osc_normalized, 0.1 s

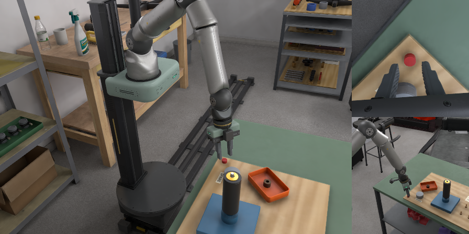R 512 -217 52, 13 -11 -99, 64 77 0, 34. Base. Camera 780 -1072 801, -40 74 -54, 89 45 -5

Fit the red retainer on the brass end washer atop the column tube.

[0.000, 0.000, -0.020, 0.000, 0.000, 0.000, 0.37, 0.000, 0.000, 0.000]
